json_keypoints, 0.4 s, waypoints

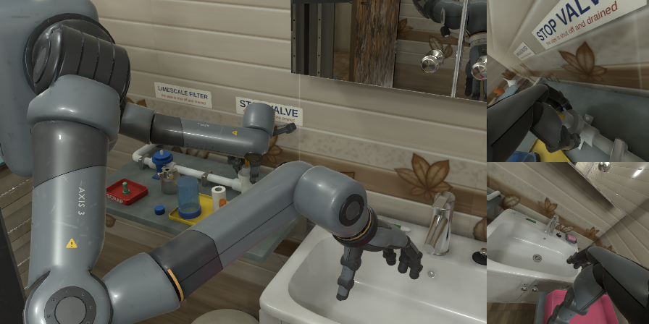R 390 -425 216, 0 1 -100, 100 0 0, 96, tips 17 -13 122, 29 106 123, 6 107 125, -18 107 121. L 568 183 70, 0 1 -100, -13 -99 -1, 44, tips 17 -17 124, 26 -78 125, 6 -77 124, -13 -40 66. Base. Camera -158 -917 819, 48 74 -48, 82 -57 -5
{"right": {"points": [389.2, -426.0, 335.6, 331.7, -425.0, 215.3, 447.7, -425.0, 215.8], "thumb": [16.8, -12.7, 121.9], "index": [29.1, 106.0, 123.5], "middle": [5.6, 107.0, 124.6], "ring": [-18.0, 106.8, 121.1]}, "left": {"points": [567.3, 181.3, 190.5, 563.7, 151.0, 70.0, 571.9, 214.8, 70.9], "thumb": [16.7, -16.6, 123.8], "index": [26.3, -77.7, 124.8], "middle": [5.6, -77.1, 124.4], "ring": [-13.1, -40.0, 66.3]}, "base": [0.0, 0.0, 0.000]}

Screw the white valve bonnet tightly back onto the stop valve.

{"right": {"points": [389.0, -425.8, 335.7, 331.6, -424.8, 215.5, 447.6, -424.7, 216.0]}, "left": {"points": [566.4, 182.0, 190.2, 560.2, 161.6, 69.9, 574.1, 205.5, 70.6], "thumb": [17.5, -29.8, 122.0], "index": [25.8, -70.9, 124.0], "middle": [5.6, -71.2, 123.3], "ring": [-13.1, -40.0, 66.5]}}
